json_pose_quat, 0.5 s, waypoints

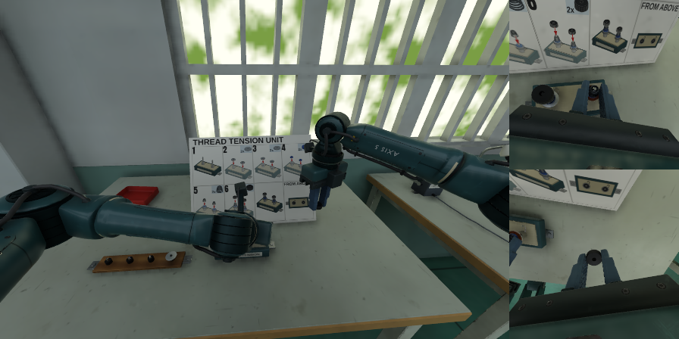R 509 -180 138, 0 0 -100, 44 -90 0, 24. L 481 -5 81, 72 -18 -67, -25 -97 -1, 18. Base. Camera 121 -1 445, 89 -1 -46, -1 -100 0
{"right": {"position": [0.509, -0.180, 0.138], "rotation": [0.002, 0.975, 0.224, -0.003], "gripper": 0.024}, "left": {"position": [0.481, -0.005, 0.081], "rotation": [0.049, 0.906, -0.116, 0.405], "gripper": 0.018}, "base": [0.000, 0.000, 0.000]}

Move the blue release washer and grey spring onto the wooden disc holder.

{"right": {"rotation": [0.002, 0.974, 0.225, -0.002], "gripper": 0.015}, "left": {"position": [0.481, -0.005, 0.092], "rotation": [0.053, 0.906, -0.114, 0.405], "gripper": 0.013}, "base": [-0.001, 0.000, 0.000]}
